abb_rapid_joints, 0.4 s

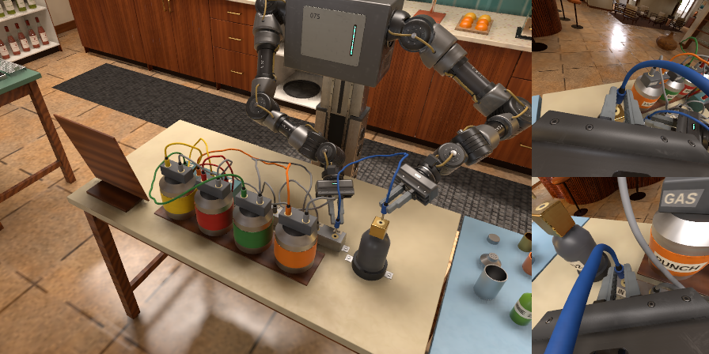R joints 43 -12 -87 68 14 -51 54, 552 236 108, 72 45 -53, 53 -85 0, 14. L joints 10 62 -19 112 -23 -10 64, 577 366 250, 81 -46 -36, -49 -87 0, 14. Torso joints 841. Base. Camera 1361 451 935, -67 -38 -63, -50 87 0
T_ROB_R: MoveAbsJ [43.2,-11.6,-87.4,67.9,13.7,-51.2,53.9], vmax, fine, tool0;
T_ROB_R: g_MoveTo 14.1;
T_ROB_L: MoveAbsJ [10.0,62.4,-18.7,111.6,-22.8,-10.0,63.8], vmax, fine, tool0;
T_ROB_L: g_MoveTo 14.4;
Set_torso [840.7];
Set_base [0.0,0.0,0.0];

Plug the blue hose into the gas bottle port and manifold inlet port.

T_ROB_R: MoveAbsJ [43.1,-11.6,-87.2,67.9,13.6,-51.2,53.8], vmax, fine, tool0;
T_ROB_R: g_MoveTo 0.5;
T_ROB_L: MoveAbsJ [10.1,62.4,-18.6,111.4,-23.0,-9.9,63.7], vmax, fine, tool0;
T_ROB_L: g_MoveTo 0.0;
Set_base [0.1,0.0,0.0];
